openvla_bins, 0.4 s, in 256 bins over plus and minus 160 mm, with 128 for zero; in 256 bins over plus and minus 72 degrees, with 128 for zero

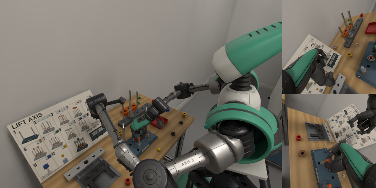R -13 231 823, 0 85 53, -99 5 -9, 1, tips 16 34 124, 17 56 126, 6 45 63, -10 43 56, -22 42 51. L -188 142 797, -1 85 52, 30 50 -81, 27, tips 16 -18 106, 16 -76 107, 6 -44 74, -10 -41 66, -21 -39 60. Base. Camera 1498, 1 -86 -51

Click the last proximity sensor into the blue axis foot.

125 137 132 128 128 128 1 128 128 128 128 128 128 128 128 128 128 128 128 128 128 128 128 128 128 128 128 128 74 128 128 128 128 128 128 128 128 128 128 128 128 128 128 128 128 128 128
